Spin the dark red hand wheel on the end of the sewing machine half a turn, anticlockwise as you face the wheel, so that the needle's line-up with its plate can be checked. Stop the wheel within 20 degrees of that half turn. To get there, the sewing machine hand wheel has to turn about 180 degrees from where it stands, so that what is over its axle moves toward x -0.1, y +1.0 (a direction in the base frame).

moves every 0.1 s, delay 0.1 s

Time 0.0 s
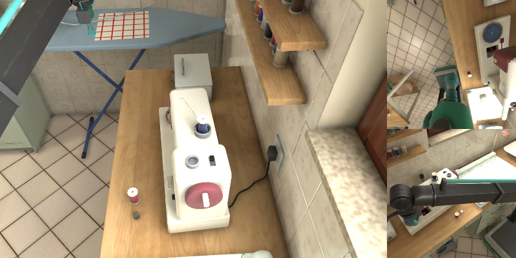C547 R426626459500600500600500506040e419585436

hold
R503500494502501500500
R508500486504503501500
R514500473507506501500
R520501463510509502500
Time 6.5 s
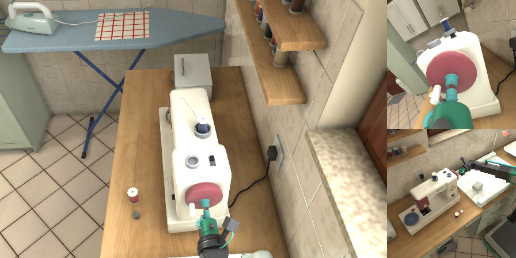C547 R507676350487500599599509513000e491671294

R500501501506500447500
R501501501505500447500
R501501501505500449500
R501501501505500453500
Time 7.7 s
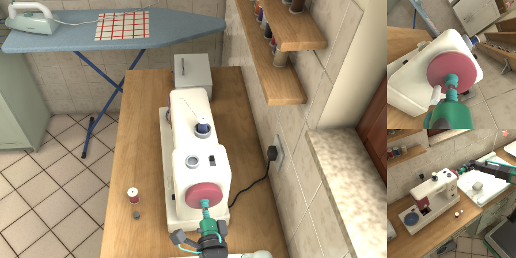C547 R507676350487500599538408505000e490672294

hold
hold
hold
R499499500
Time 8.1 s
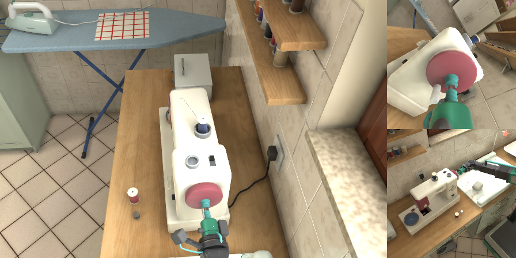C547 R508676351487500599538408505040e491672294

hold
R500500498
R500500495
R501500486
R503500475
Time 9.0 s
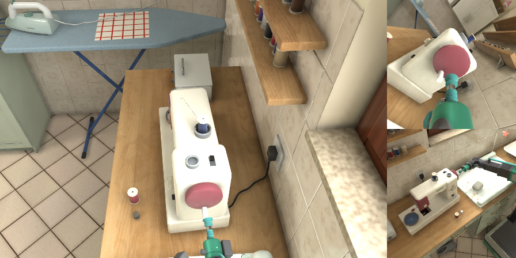C547 R509676336487500599539408505040e492672281

R503500468
R502500480
R501500490
hold
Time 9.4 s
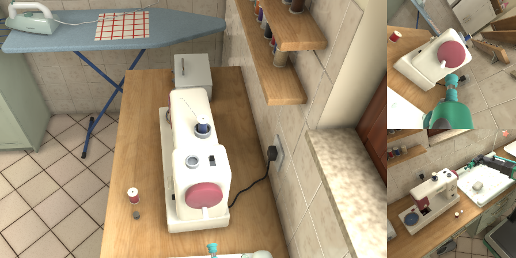C547 R511676322487500599539408505040e493672270

R500500500
hold
hold
hold
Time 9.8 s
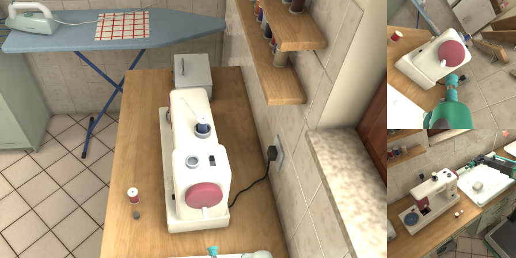C547 R511676321487500599539408505040e493672269

hold
hold
hold
hold
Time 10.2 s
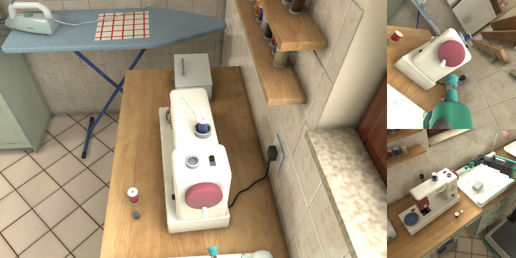C547 R511676321487500599539408505040e493672269

done
